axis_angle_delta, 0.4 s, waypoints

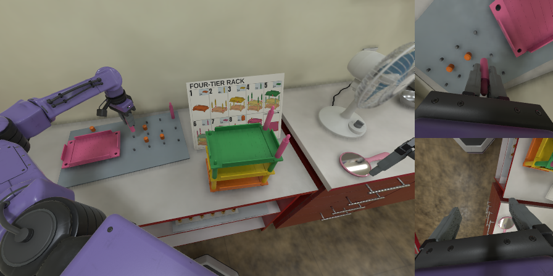R 400 -233 372, 0 0 -100, 56 83 0, 94. L 453 578 129, 1 0 -100, 6 100 0, 17. Base. Head 27 51. Camera 118 35 691, 56 28 -78, 45 -89 0

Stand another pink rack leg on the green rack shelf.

right position: 0.0 -0.1 0.0
left position: -2.2 -15.0 6.8; rotation: -0.29 0.94 -0.19 0.4; gripper: 0.1
base: 0.0 0.0 0.0
